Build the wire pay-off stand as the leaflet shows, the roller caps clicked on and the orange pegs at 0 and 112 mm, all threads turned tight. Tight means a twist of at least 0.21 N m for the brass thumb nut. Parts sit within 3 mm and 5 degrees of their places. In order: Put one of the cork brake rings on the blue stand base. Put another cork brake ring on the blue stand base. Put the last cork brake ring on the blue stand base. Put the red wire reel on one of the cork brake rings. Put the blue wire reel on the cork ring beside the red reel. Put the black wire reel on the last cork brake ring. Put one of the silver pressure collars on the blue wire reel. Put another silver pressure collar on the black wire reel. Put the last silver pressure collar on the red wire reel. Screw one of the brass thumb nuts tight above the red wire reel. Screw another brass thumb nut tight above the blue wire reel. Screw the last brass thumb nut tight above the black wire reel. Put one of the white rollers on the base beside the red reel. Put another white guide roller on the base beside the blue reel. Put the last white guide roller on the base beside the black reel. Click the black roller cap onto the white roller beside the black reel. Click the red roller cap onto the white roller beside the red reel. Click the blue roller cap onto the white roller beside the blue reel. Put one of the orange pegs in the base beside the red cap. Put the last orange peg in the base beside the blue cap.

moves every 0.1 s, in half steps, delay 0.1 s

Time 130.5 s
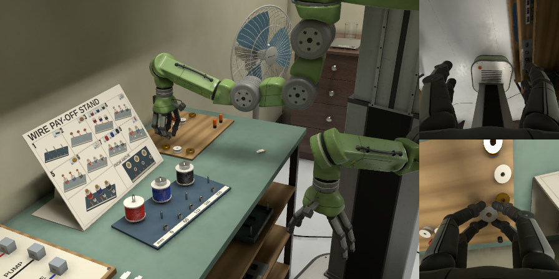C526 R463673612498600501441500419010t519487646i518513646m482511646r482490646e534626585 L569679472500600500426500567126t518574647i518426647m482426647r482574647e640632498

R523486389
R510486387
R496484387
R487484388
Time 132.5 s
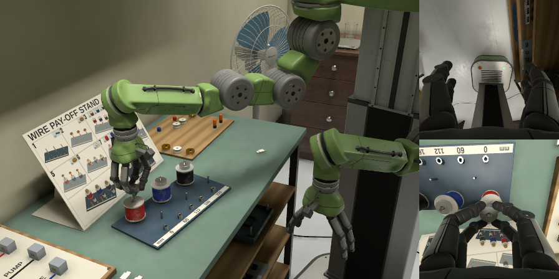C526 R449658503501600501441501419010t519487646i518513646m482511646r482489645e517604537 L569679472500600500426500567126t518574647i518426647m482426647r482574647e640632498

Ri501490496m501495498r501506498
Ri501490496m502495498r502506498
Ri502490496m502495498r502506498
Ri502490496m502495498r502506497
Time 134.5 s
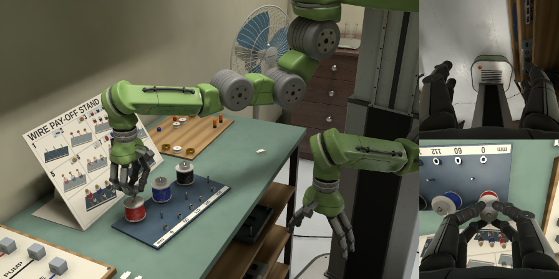C526 R449659503500600500441500419010t519487646i518513646m482511646r482489646e517604537 L569679472500600500426500567126t518574647i518426647m482426647r482574647e640632498

R504512501i502490496m502495498r502506498
R502512501i502490496m502496498r502506498
R502514501i502490496m502496498r502506497
R504516501i502490496m502495498r502506497
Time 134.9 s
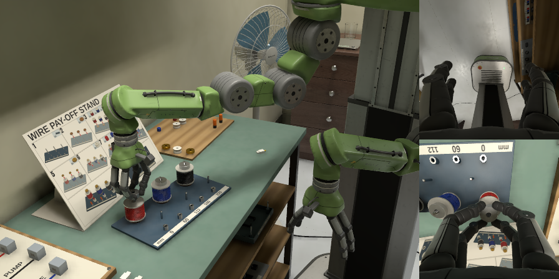C526 R449662503500600500441500419010t519487646i518513646m482511646r482489646e518606538 L569679472500600500426500567126t518574647i518426647m482426647r482574647e640632498

R504518501i502490496m502495498r502506498
R502516501i502490496m502495498r502506498
R502510501i502490496m502495498r502506498
R504502499i502490496m502495498r502506498
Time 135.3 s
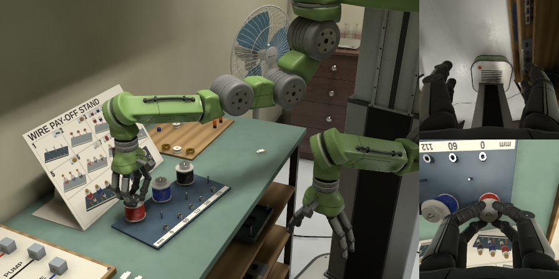C526 R449666503500600500441500419010t519487646i518513646m482511646r482489646e518608538 L569679472500600500426500567126t518574647i518426647m482426647r482574647e640632498

Ri502490496m502495498r502506498
Ri502490496m502495498r502506498
Ri502490496m503495498r502506498
Rt499503499i501495498m501498499r501503499
Rt501500500i500499500m500499500r500501500
Rt500499500i500501500m500501500r500499500
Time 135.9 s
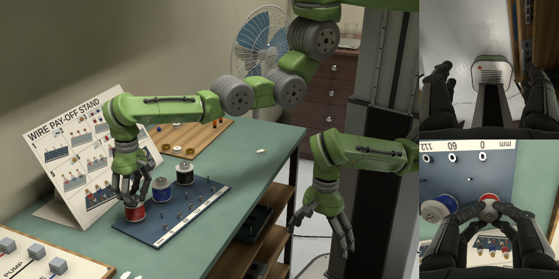C526 R449667503500600500441500419011t519487646i518514646m482512646r482489646e518608538 L569679472500600500426500567126t518574647i518426647m482426647r482574647e640632498

Rt500498500i500501500m500502500r500498500
Rt499497500i500502500m500502500r500497500
Rt499497500i500502500m500503500r500497500
R502498501t499492500i500507500m500508500r500491500
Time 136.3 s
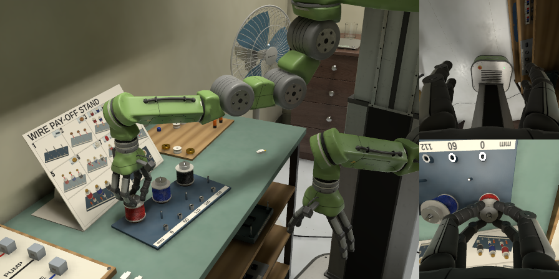C526 R449666503500600500441500419015t519485646i518516646m482514646r482487646e518608538 L569679472500600500426500567126t518574647i518426647m482426647r482574647e640632498

R502498501t499491500i500509500m500510500r500490500
Rt500491500i500509500m500507500
Rt500498500i500507500m500502500r500497500
Rt500501500
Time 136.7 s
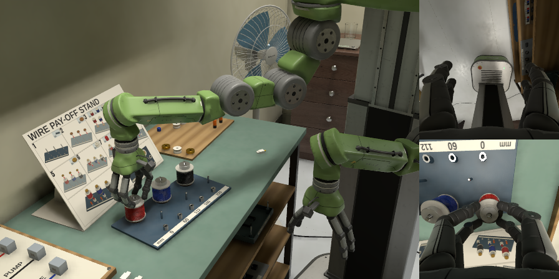C526 R449667503500600500442500419033t518475646i518524646m482523646r482477646e518608538 L569679472500600500426500567126t518574647i518426647m482426647r482574647e640632498

Rt500503500r500501500
Ri500497501m500500501r500501501
Ri500495501r500502501
hold
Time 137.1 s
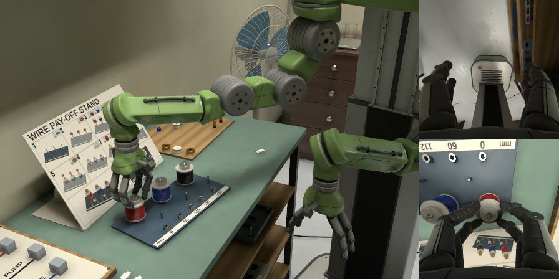C526 R449666503500600500441500419031t518478646i518525647m482522647r482477647e518608538 L569679472500600500426500567126t518574647i518426647m482426647r482574647e640632498

hold
Ri500497499
R504494501e497502497 L502494501e498492499
R504480501i500497499e497488497 L502480501e498480499
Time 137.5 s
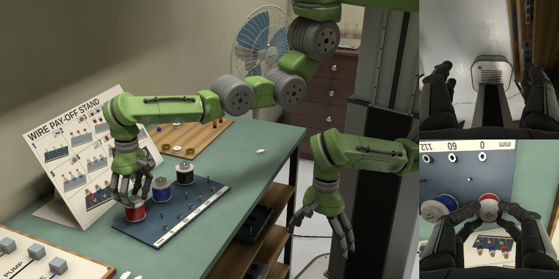C526 R449666503500600500441500419029t518478646i518524647m482522647r482479647e518608538 L569679472500600500426500567126t518574647i518426647m482426647r482574647e640632498

R502464501e497470497 L504464501e498468499
R502454501i500499500r500499500e497460497 L504456501e498462499
R504458501i500501500e499460497 L502460501e498462499
R504470501i500501500e499466497 L502472501e498466499
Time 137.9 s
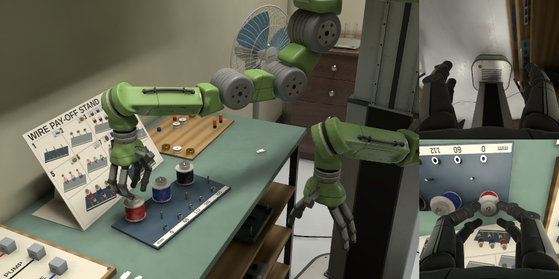C526 R449659503500600500441500419027t518478646i518521647m482522647r482478647e518603538 L569672472500600500426500567126t518574647i518426647m482426647r482574647e640626498

hold
L503498499
hold
hold
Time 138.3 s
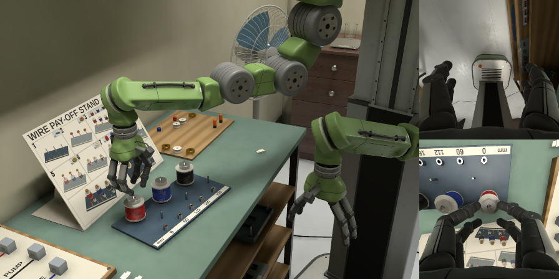C526 R449657503500600500441500419028t518478646i518522647m482522647r482478647e518599538 L569669472500600500426500567126t518574647i518426647m482426647r482574647e640622498

hold
R508498522500494500500
R512500546500488500500
R519506576500482500500
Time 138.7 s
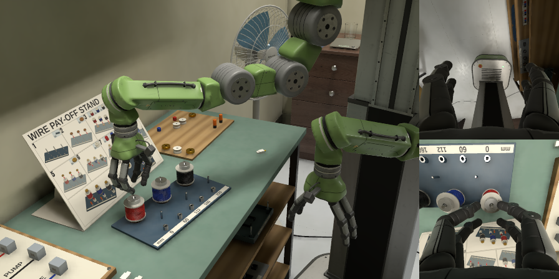C526 R449657506500600500444500417028t518478646i518522647m482522647r482478647e518600539 L569669472500600500426500567126t518574647i518426647m482426647r482574647e640622498

R522508598500478500500
R524510609500474500500
R526510612503472499500
R526510612503474499500
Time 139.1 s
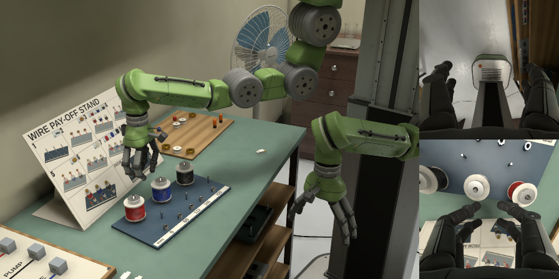C526 R454659527499600499459499409028t518478646i518522647m482522647r482478647e526607550 L569669472500600500426500567126t518574647i518426647m482426647r482574647e640622498

R524510611503474499500e528532548 Le498498499
R524510611501472498500
R524510611501474498500
R524508611502474501500
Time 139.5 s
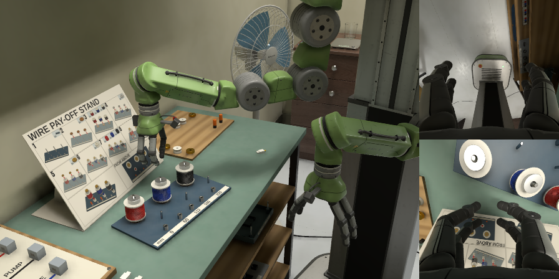C526 R459661554500600499480499402028t518478646i518522647m482522647r482478647e534615563 L569669472500600500426500567126t518574647i518426647m482426647r482574647e640621498

R524510611502474501500
R524510609503474499500
R524510609501474498500
R522508609500474500500
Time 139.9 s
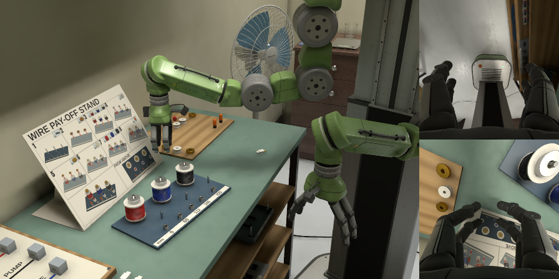C526 R463664575500600500498500400028t518478646i518522647m482522647r482478647e538619569 L569669472500600500426500567126t518574647i518426647m482426647r482574647e640621498

R524510611502474501500
R526510612503474499500
R524508609503474499500
R522508609502472501500
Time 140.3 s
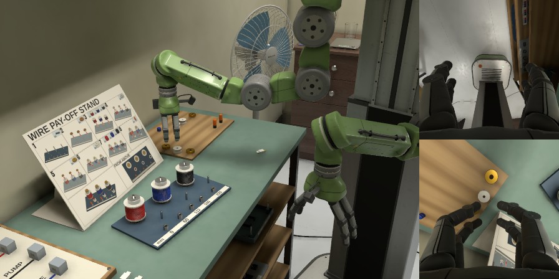C526 R468666602500600499520499402028t518478646i518522647m482522647r482478647e540622580 L569669472500600500426500567126t518574647i518426647m482426647r482574647e640621498

R524508609502472501500
R524508609502474501500
R524508609502474501500
R524508611502474501500
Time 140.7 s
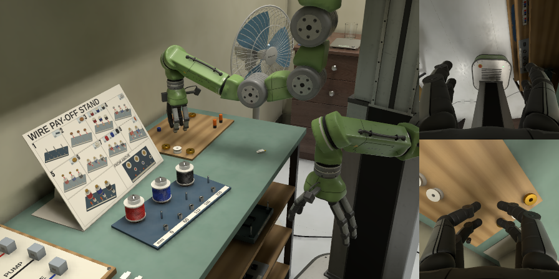C526 R473669626500600499539499408028t518478646i518522647m482522647r482478647e538623590 L569669472500600500426500567126t518574647i518426647m482426647r482574647e640621498

R524508611501474503500
R522508609501474503500
R522508609502474501500
R522508609504474501500
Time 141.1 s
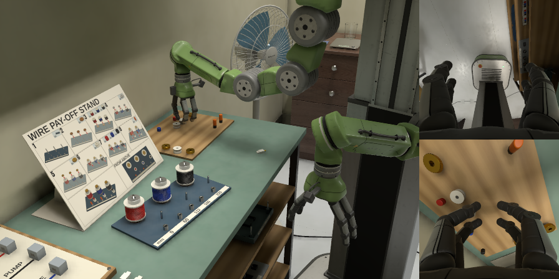C526 R477671647500600499555499416028t518478646i518522647m482522647r482478647e537623599 L569669472500600500426500567126t518574647i518426647m482426647r482574647e640621498

R522508609504474501500
R521508602502476501500
R519504589502480501500
R514502564504484501500
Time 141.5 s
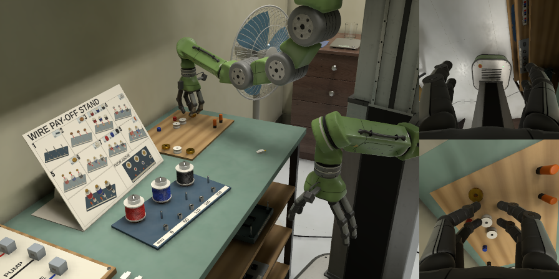C526 R481673670501600498569498428028t518478646i518522647m482522647r482478647e534617613 L569669472500600500426500567126t518574647i518426647m482426647r482574647e640621498

R509500541504490501500
R504500518
hold
hold
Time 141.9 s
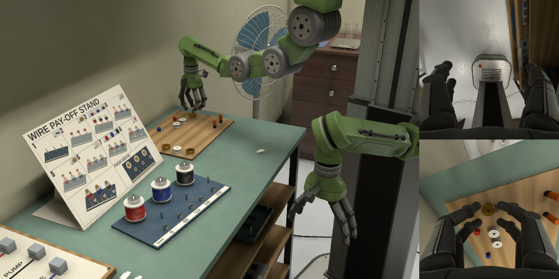C526 R483674678500600500574499432028t518478646i518522647m482522647r482478647e533613619 L569669472500600500426500567126t518574647i518426647m482426647r482574647e640621498

hold
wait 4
R501498498
hold
R501498498
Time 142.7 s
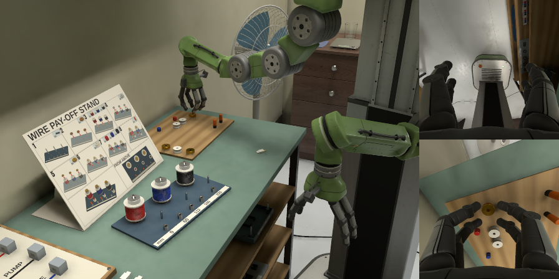C526 R483674677500600500574500432028t518478646i518522647m482522647r482478647e533614619 L569669472500600500426500567126t518574647i518426647m482426647r482574647e640621498

hold
hold
R501508498t500502500i500498500m500498500r500502500
R499518496t500504499i500493498m500492498r500508498
R499524496t500501500i500498500m500498500r500502500
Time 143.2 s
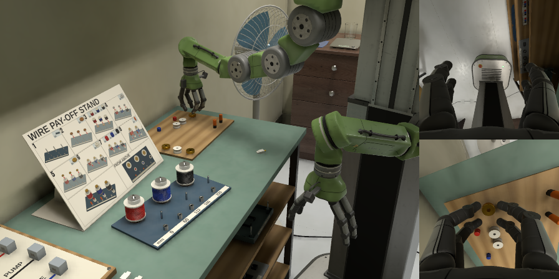C526 R482676677500600500574500432024t518480646i518520646m482520647r482480647e533614619 L569669472500600500426500567126t518574647i518426647m482426647r482574647e640621498

R499522497
R503518499499498502500t500499501
R503512499
R503506499
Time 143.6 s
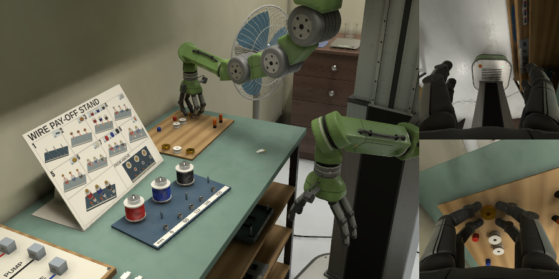C526 R482680677500600499574500433024t518480647i518520646m482519647r482480647e533615619 L569669472500600500426500567126t518574647i518426647m482426647r482574647e640621498

hold
hold
Rt500506500i500495500m500494500r500506500
hold
Rt500506500i500495500m500494500r500506500
